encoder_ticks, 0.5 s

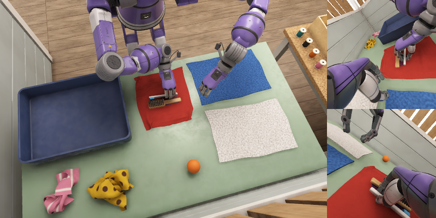R joints 109 8 -121 121 22 -99 128, 422 35 23, 26 -1 -97, 97 -4 26, 9, tips 15 33 125, 21 58 126, 4 57 125, -13 55 122. L joints 121 67 -105 112 100 -43 -22, 475 192 113, 0 0 -100, -49 87 0, 32, tips 15 -23 124, 21 -70 125, 4 -70 126, -13 -71 122. Torso joints 406. Base. Camera 883 -133 1040, -36 10 -93, 25 97 1
3294,2144,669,3420,2298,924,3501,9,15,33,125,21,58,126,4,57,125,-13,55,122,3424,2813,857,3325,3184,1558,1796,32,15,-23,124,21,-70,125,4,-70,126,-13,-71,122,406,0,0,2048

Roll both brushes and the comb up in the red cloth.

3291,2142,669,3425,2298,917,3503,22,15,28,124,21,65,125,4,64,125,-13,65,122,3424,2813,857,3325,3184,1558,1797,32,15,-24,124,21,-70,125,4,-70,126,-13,-71,122,406,0,0,2048
